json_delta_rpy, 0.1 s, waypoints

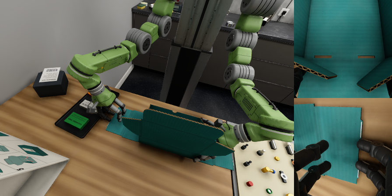R 561 -257 904, -1 41 -91, 3 -91 -41, 40, tips 19 -28 147, 18 28 146, -18 27 146, -18 -28 147. L 553 110 908, 1 -64 -76, -100 -1 -1, 126, tips 19 90 136, 18 -90 137, -18 -63 147, -18 69 146. Base. Camera 879 -53 1427, -67 -15 -73, -30 95 9

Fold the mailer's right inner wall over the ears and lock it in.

{"right": {"position": {"x": 0.6, "y": 5.2, "z": -1.6}, "rotation": {"roll": 1.9, "pitch": 0.2, "yaw": 0.0}, "thumb": {"thumb_x": 0.0, "thumb_y": -0.2, "thumb_z": 0.0}, "index": {"index_x": 0.0, "index_y": 0.3, "index_z": 0.1}, "middle": {"middle_x": 0.0, "middle_y": 1.0, "middle_z": 0.4}, "ring": {"ring_x": 0.0, "ring_y": -0.1, "ring_z": -0.2}}, "left": {"position": {"x": -2.3, "y": -2.7, "z": -8.7}, "rotation": {"roll": -0.2, "pitch": 0.8, "yaw": -0.4}, "thumb": {"thumb_x": 0.2, "thumb_y": -1.2, "thumb_z": 0.7}, "index": {"index_x": 0.0, "index_y": 5.2, "index_z": 2.1}, "middle": {"middle_x": 0.0, "middle_y": 1.0, "middle_z": 0.9}, "ring": {"ring_x": 0.0, "ring_y": -5.3, "ring_z": 2.0}}, "base": {"forward": 0.2, "left": 0.6, "turn_left": 0.0}}
